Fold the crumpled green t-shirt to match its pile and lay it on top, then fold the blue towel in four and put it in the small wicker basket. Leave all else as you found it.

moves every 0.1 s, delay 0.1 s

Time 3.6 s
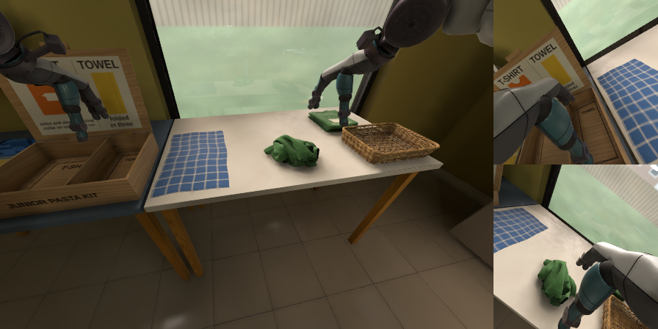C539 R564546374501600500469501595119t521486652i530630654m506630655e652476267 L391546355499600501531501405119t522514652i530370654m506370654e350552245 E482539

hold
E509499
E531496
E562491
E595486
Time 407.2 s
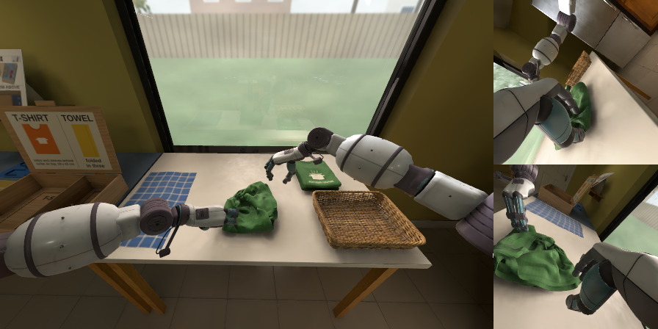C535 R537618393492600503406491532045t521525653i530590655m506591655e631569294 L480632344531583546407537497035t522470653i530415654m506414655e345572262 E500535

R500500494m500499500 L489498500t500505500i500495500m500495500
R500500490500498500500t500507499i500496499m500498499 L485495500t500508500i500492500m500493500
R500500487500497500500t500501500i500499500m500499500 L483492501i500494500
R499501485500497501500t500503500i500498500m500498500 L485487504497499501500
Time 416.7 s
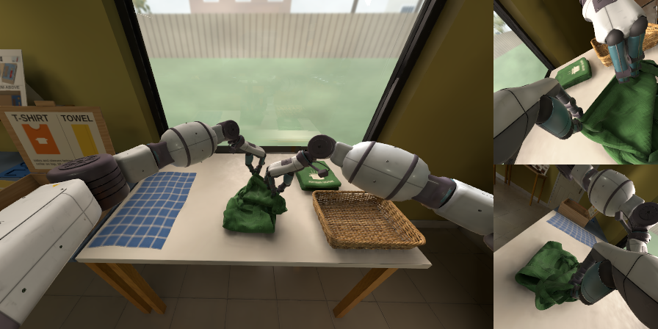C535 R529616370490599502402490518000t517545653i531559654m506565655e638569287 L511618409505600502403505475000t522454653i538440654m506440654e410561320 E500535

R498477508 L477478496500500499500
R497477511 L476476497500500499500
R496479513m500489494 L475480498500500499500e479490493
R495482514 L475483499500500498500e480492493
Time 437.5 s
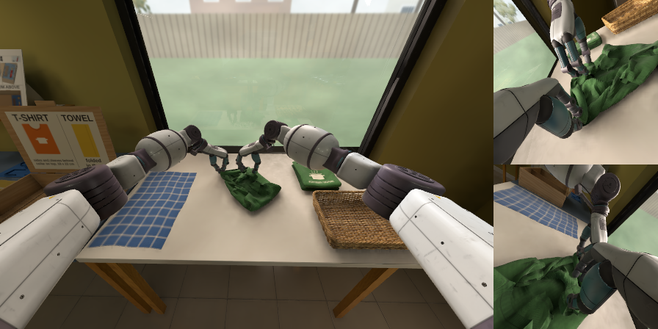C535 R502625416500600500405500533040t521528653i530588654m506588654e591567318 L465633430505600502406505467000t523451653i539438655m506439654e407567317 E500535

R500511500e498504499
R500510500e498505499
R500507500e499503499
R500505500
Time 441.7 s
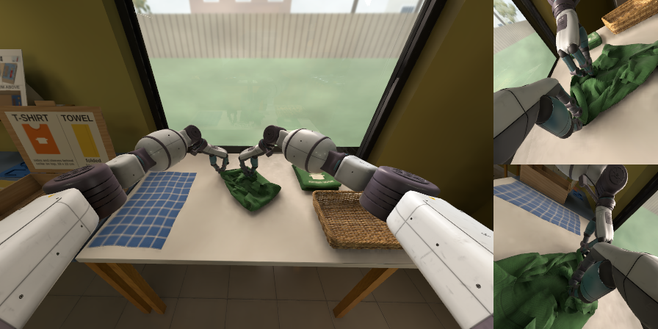C535 R503629417500600500405500532000t521546654i529563655m506561655e590569318 L465633430505600502406505467000t523451653i539439655m506439654e407566318 E500535

hold
R500501500
R501501500
hold
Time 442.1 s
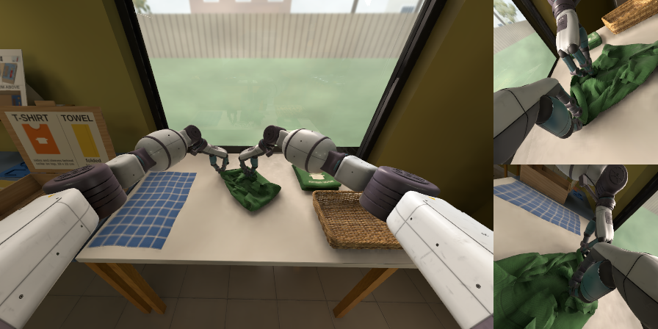C535 R503629417500600500405500532000t521547654i530561654m505561655e590569318 L465633430505600502406505467000t523451653i539439655m506439654e407566318 E500535

R501500500
R501501500
hold
hold
R501500500
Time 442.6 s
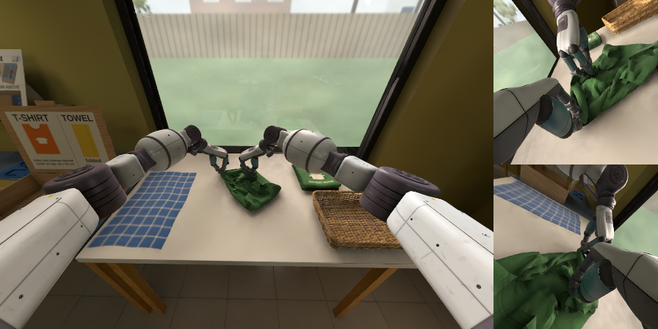C535 R503630417500600500405500532000t521547654i530561654m505561655e590569318 L465633430505600502406505467000t523451653i539439655m506439654e407566318 E500535

R501501500
hold
hold
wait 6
R502495500500500501500 L500497500
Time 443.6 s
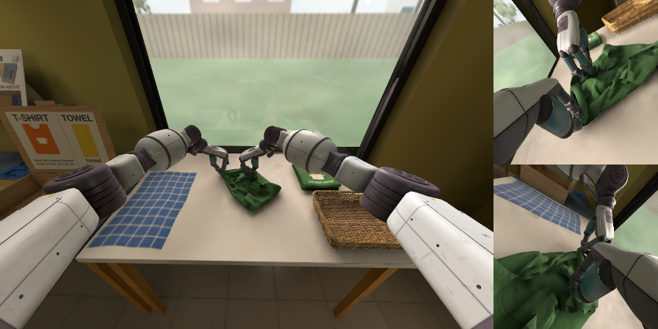C535 R503630417500600500405500532000t521547654i530561654m505561655e590570318 L465633430505600502406505467000t523451653i539439655m506439654e407566318 E500535

R505489501 L500494500500501499500
R509482502501500502500 L499490499
R512478502501500502500 L500488498501501498500
R514478502501500502500 L500485498
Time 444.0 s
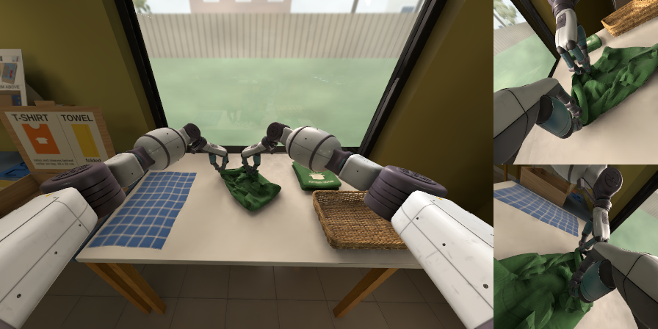C535 R507623417498600501405498532000t521547654i530561654m505561655e594568317 L465629430506600502405507468000t523451653i539439655m506439654e405565317 E500535

R514479501501500502500 L499485498500500498500
R515481502500500502500e512491497 L499484498500501498500
R516483502500500503500e512492497 L500484497
R518484502501499503500 L500483496500501499500
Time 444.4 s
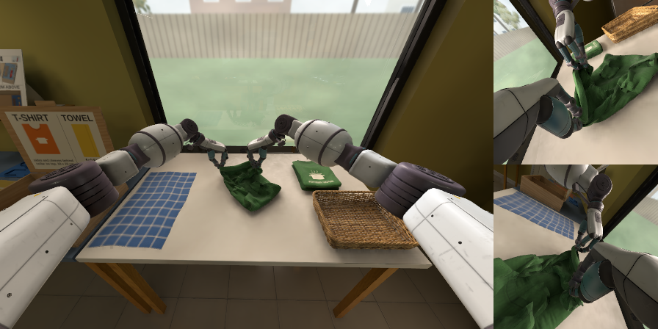C535 R512615418495600502405495532000t521547654i530561654m505561655e598565316 L465623429509600503405509469000t523451653i539439655m506439654e403564317 E500535

R520486501501499503500 L499482495500501498500
R520486500 L500480495501501498500
R523487501501500502500 L500479495501501498500e488491497
R523487501501500503500 L499479494500501498500
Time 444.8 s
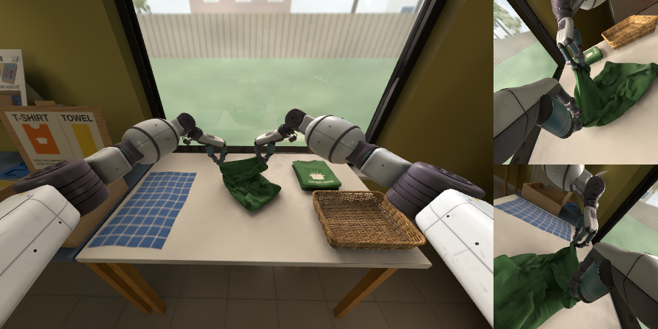C535 R522608418491599504405490531000t521547654i530561654m505561655e605564313 L465614426511599504405512471000t523451653i539438655m506439654e397560315 E500535

R525490501501500503500 L498480493500501498500
R521491501500500502500 L499483494
R516495501500500501500e508496496 L498488496500501499500
R509497501 L498494498
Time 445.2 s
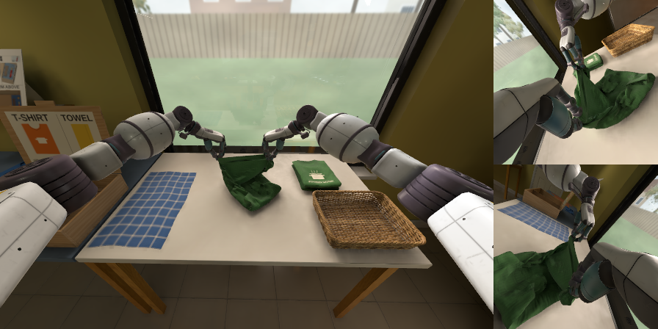C535 R530605418487599504406486530000t520548653i530561654m505563656e609563311 L465606424513599504405514472000t523451653i539438655m506439654e393558314 E500535

R505499501500500500500
L498501500
R501501501
hold
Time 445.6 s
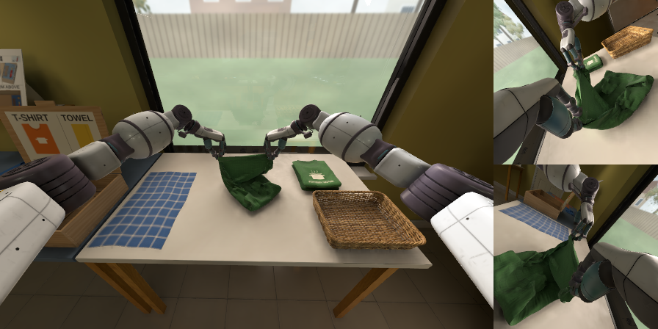C535 R531604419486599504406486530000t520549653i530561654m505563656e610563311 L465606423514599504405514472000t523451653i539438655m506439654e393558313 E500535

hold
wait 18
Rt504523491i499485494
Rt503518494i499489496m501491496
Rt503514495i500491496m501493496
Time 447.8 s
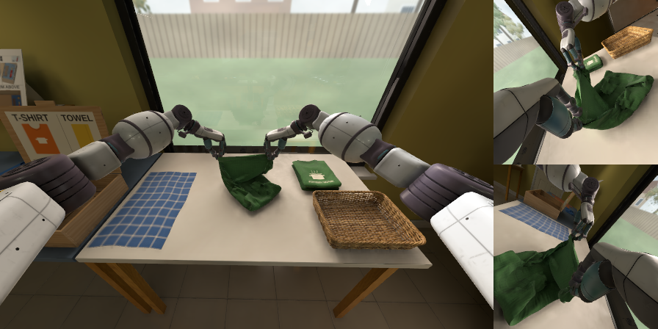C535 R530604419486599504406486530000t520549653i529561654m505563656e610563311 L465606423514599504405514472000t523451653i539438655m506439654e393558314 E500535

R502500501t503512496i501493497
Rt503510497i500495498m501494497
Rt503509497i500497499
Rt502508498m501495498
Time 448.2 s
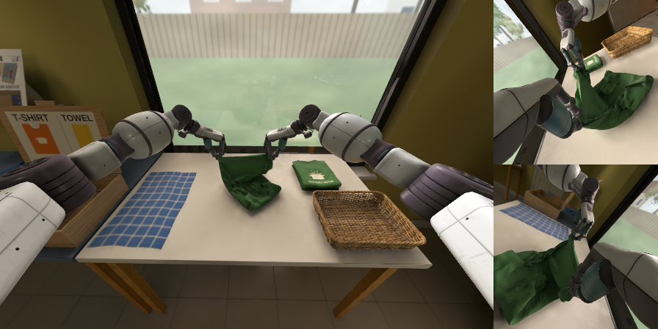C535 R531604419487599504406486530000t519547653i530559654m506564656e610563311 L465606423514599504405514472000t523451653i539438655m506439654e393558314 E500535

Ri500498499
Rt502507498
Ri500499499
hold
Rt503507498m500495497
R502500500
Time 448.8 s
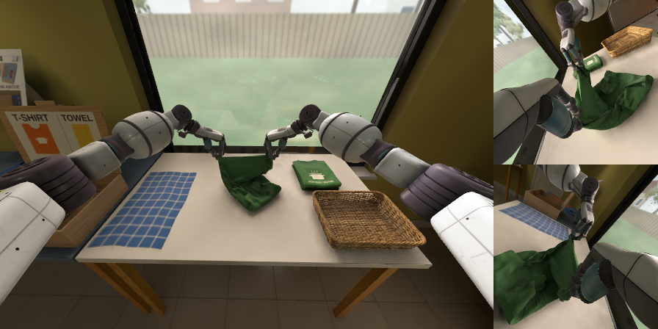C535 R531604419487599504406486530000t519546654i530558653m506564657e610563311 L465606423514599504405514472000t523451653i539438655m506439654e393558314 E500535

R503500500
R504501500
R504501500
R504500501
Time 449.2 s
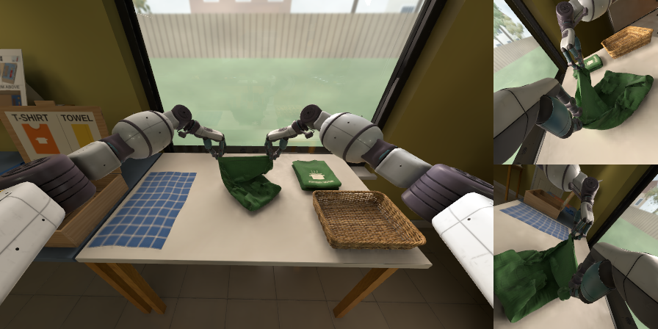C535 R532605419487599504406486530000t519546654i530558653m506564656e610563311 L465606423514599504405514472000t523451653i539438655m506439654e393558314 E500535

R504500501
R504500500
R505500500
R503500500t502506499
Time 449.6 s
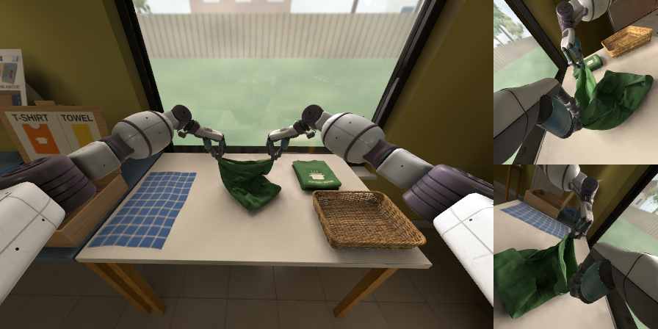C535 R534605419487599504406486530000t519546653i530558653m506560654e611563310 L465606424513599504405514472000t523451653i539439655m506439654e393558313 E500535

R503500500
hold
hold
hold
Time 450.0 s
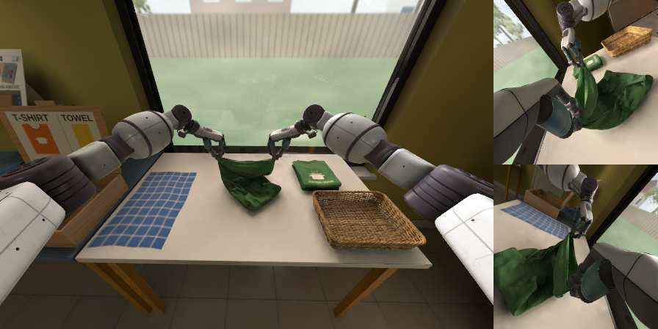C535 R535604419487599504406486530000t519546654i530558653m506560654e611563310 L465606424513599504405514472000t523451653i539439655m506439654e393558314 E500535

hold
hold
hold
hold
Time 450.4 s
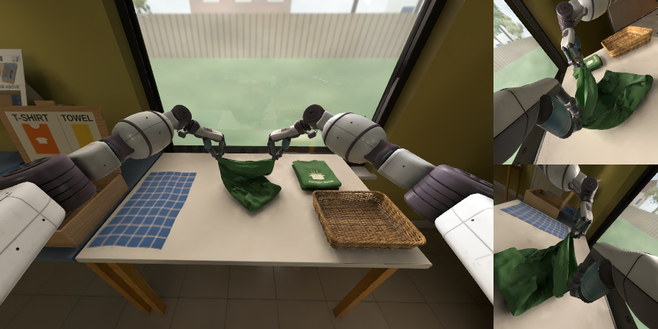C535 R535604419487599504406486530000t519546654i530558653m506560654e611563310 L465606424513599504405514472000t523451653i539439655m506439654e393558314 E500535

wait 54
R501500500t503512497i499497499m500497499
Rt504521493i499491496m500494497
R502499500t505528489i499485493m501492496
Rt505527489
hold
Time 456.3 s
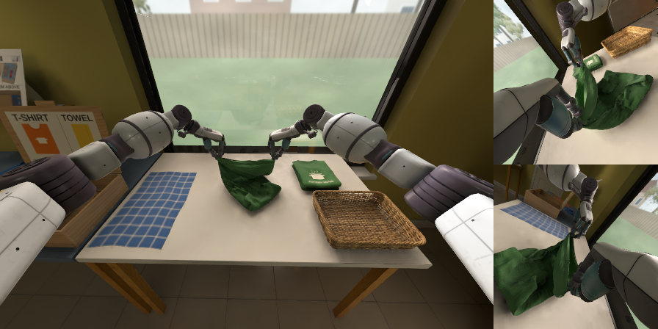C535 R535604419487599504406486530000t519549653i529561654m506558653e612563310 L465606424513599504405514472000t523451653i539439655m506439654e393558314 E500535

hold
hold
hold
hold
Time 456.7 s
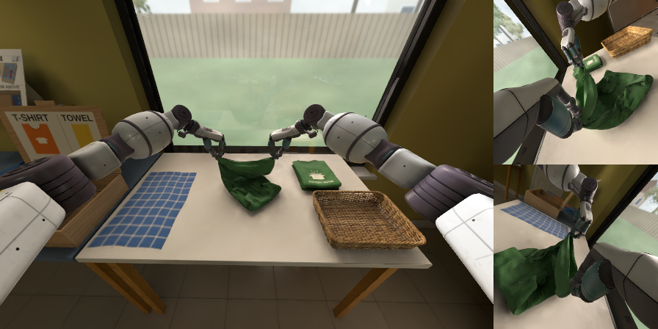C535 R535604419487599504406486530000t517548653i526561654m507559654e612563310 L465606424513599504405514472000t523451653i539439655m506439654e393558314 E500535

hold
R501493498 L500492497500501499500
R502485495500499501500 L499484493
R503475491501498502500 L498474488501501498500
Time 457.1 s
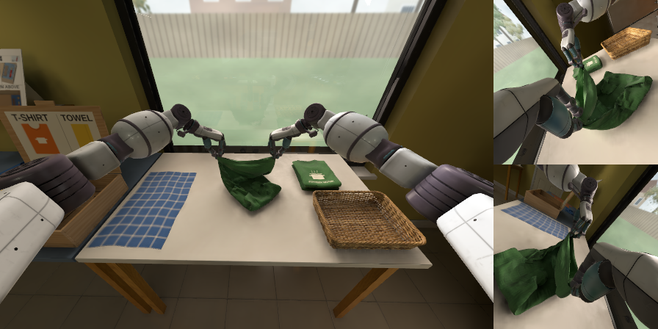C535 R536601418486599504406486530000t517548653i526561654m507559654e613562309 L465603422514599504405515473000t523451653i539439655m506439654e392557313 E500535

R503470487501498503500e513490494 L499468484501502498500e482488492
R503467486501498503500e514488494 L499465483500503497500e483486492
R504467486500498502500e513489493 L499465483500503497500
R504468486500498502500e512490494 L499467483500502497500
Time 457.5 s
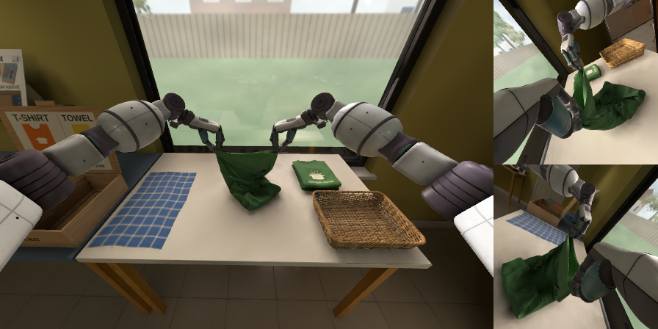C535 R537588412483598505405482527000t517548653i526561654m507559654e619558307 L464589415518598505405519476000t523451653i539439655m506439654e384552309 E500535

R504467487500498503500e511490494 L498466484500502497500
R502468485500497503500e510491494 L498466483500502497500
R502467485500497503500 L499465482500502497500
R502467484500498503500 L499467482500503498500
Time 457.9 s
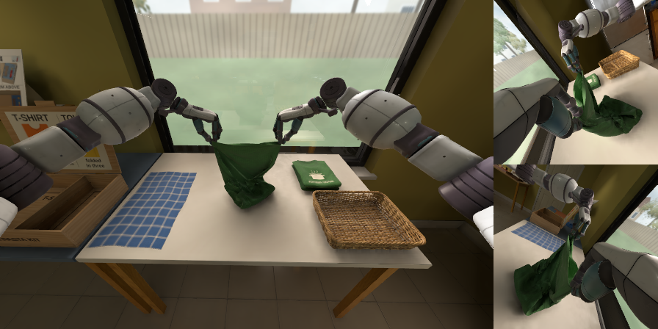C535 R538573406479598505405478523000t517548653i526561654m507559654e623554304 L464574408522597505405523479000t523451653i539439655m506439654e378548305 E500535

R501467484500498503500 L499466483500503498500
R501467484500498502500 L499465483500502497500
R501466484500498502500e508487495 L499465482500501497500e488487492
R500463483500498502500e508485495 L498464482500502497500
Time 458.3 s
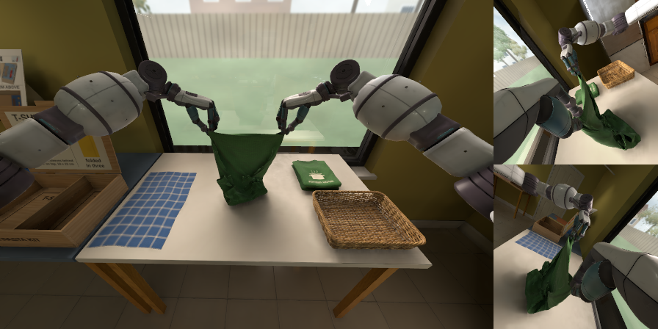C535 R538561400476597505406475521000t517548653i526561654m507559654e626551302 L463561401525597505405526482000t523451653i539439655m506439654e374545303 E500535

R501462482500498502500e507487495 L499463483500502498500
R501464482500498503500e507489495 L499463483500502498500
R501464483500498503500e506488496 L499464483500502497500
R500466482500498502500e506490495 L499464482500502497500
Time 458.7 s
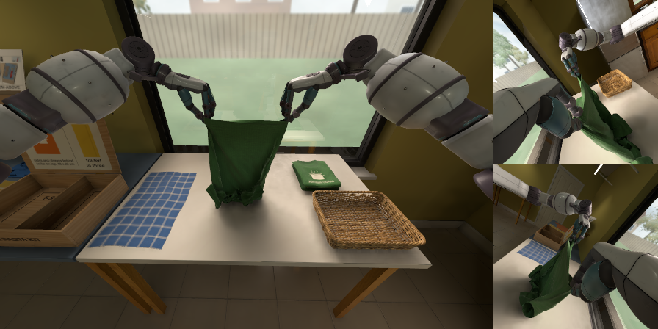C535 R538545392472596506406471518000t517548653i526561654m507559654e630545300 L463545393528596505405529484000t523451653i539439655m506439654e370539300 E500535

R500465480500499502500e507490494 L499465481500501498500
R500468479500498503500e507491494 L499468480500502498500
R501470478500498503500e507491494 L499471478500502497500
R500474477500498502500e508492493 L499474478500502497500
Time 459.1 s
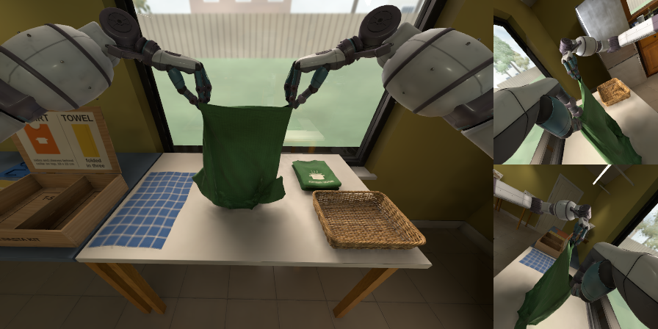C535 R538529382468595506407467516000t517548653i526561654m507559654e633540297 L463529384532595505406533487000t523451653i539439655m506439654e366534297 E500535

R500477476500498502500 L499476477500502497500
R500479474500498503500 L500479474
R500479471 L499479471500501498500
R501480468500499502500 L499480468500502497500e485496484
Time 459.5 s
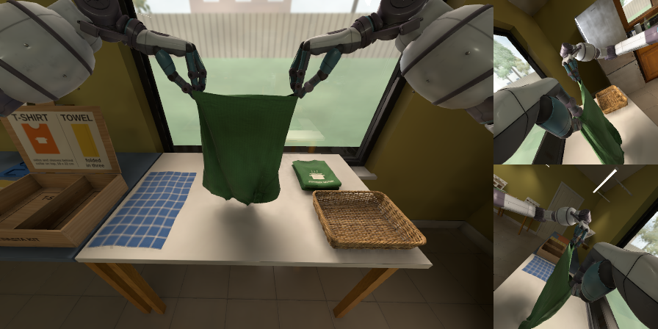C535 R538520373465594505407465514000t517549653i526561654m507559654e637538294 L463520374535594505407535489000t523451653i539439655m506439654e363532293 E500535

R500480465500498503500e514496485 L499480466
R500482464500498503500e515496484 L498481464499501498500
R500484462500498502500e514497484 L499483463499502497500
R500488462499498502500e515500482 L499488463500502497500
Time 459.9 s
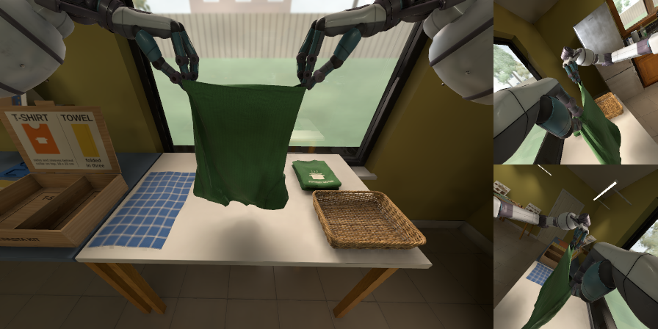C535 R538512358462592506408462512000t517548653i526561654m507559654e643536288 L463512359538592504408538490000t523451653i539439655m506439654e357529286 E500535

R500488462499498503500 L499488462500502497500
R500493462 L499493461
R500496462500499502500 L499495462499502498500
R500498463500499503500 L499497463
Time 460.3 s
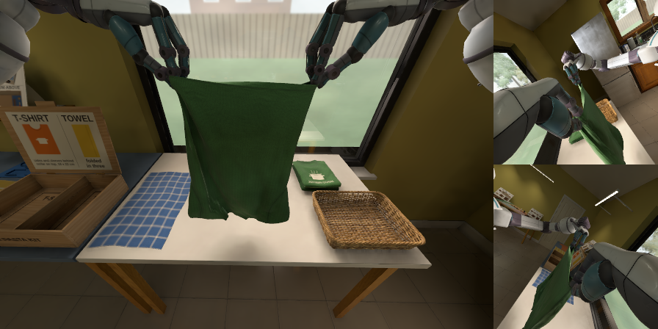C535 R538508339459591505410458510000t517549653i526561654m507559654e651537278 L462508340542591504409542493000t523451653i539439655m506439654e348531276 E500535

R500500463e516502477 L499499463500501498500
R500500463499499502500e516500476 L499500463500500498500e485502474
R500500462e515500475 L499500463499500498500e484500474
R500499461500500502500e514499475 L499498462499501498500e487500473
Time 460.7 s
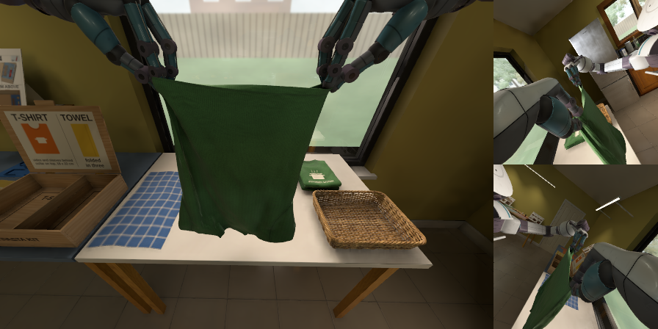C535 R538507325456590505411456509000t517548653i526561654m507560654e656537270 L462507326543590504410544493000t523451653i539439655m506439654e343532268 E500535

R500501461e514500474 L499500462500501498500e488503474
R500500462500499502500e513499474 L499500461500500498500e488503472
R500500463 L499500463499500498500e488499472
R500500469 L499500470
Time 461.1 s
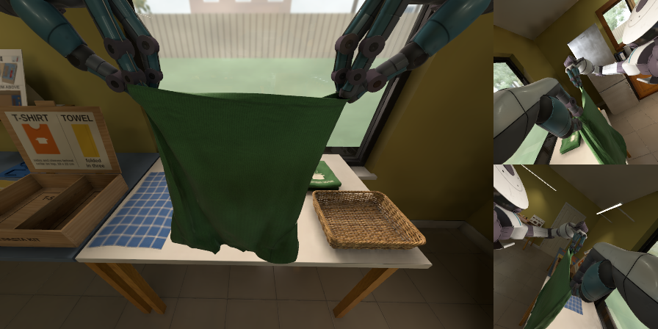C535 R537507306454589505412454509000t517549653i526561654m507560654e663537255 L462507307546589504412546493000t523451653i539439655m506439654e336532253 E500535

R500500478499500501500 L499500478
R500501490 L500500489
hold
hold
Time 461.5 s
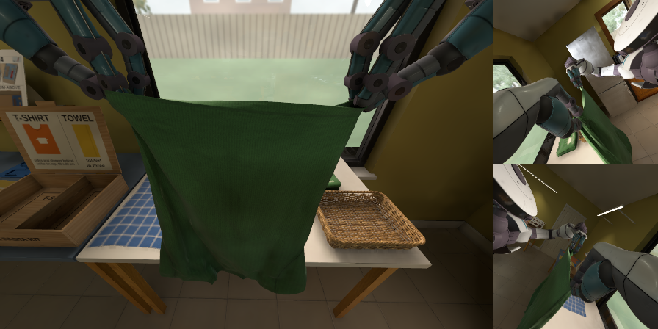C535 R537507300453588505412453509000t516549653i526561654m507560654e665537251 L462507301547588504412547493000t523451653i539439655m506439654e334532249 E500535

hold
hold
hold
hold
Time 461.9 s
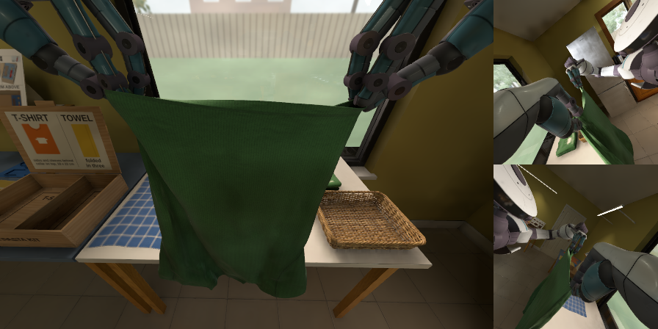C535 R537507300453588505412453509000t516549653i526561654m507560655e665537251 L462507301547588503412547493000t523451653i539439655m506439654e334532249 E500535

R500499500 L499499500
hold
hold
R500500499 L500500499
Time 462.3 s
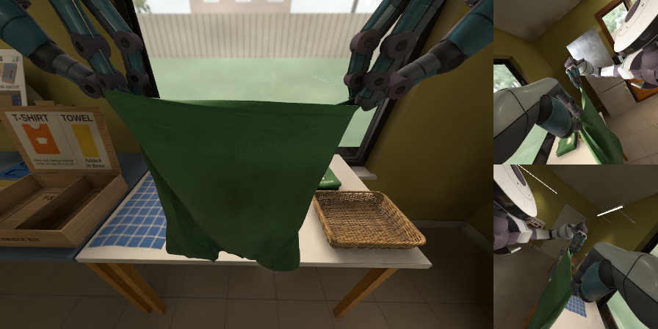C535 R537507300453588505412453509000t516549653i526560654m507560655e665536251 L462507301547588503412547493000t523451653i539439655m506439654e334532249 E500535

hold
hold
hold
hold
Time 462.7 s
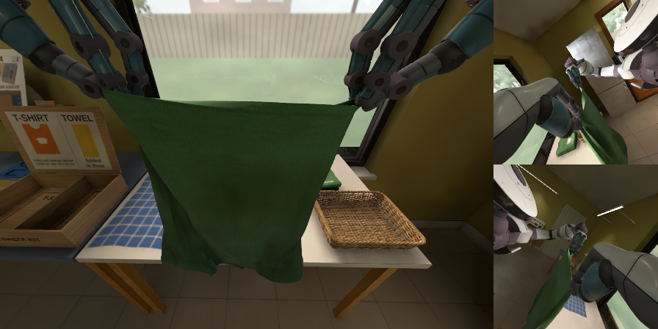C535 R537507300453588505412453509000t516549653i526560654m507560655e665537251 L462507301547588503412547493000t523451653i539439655m506439654e334532249 E500535

hold
hold
hold
hold
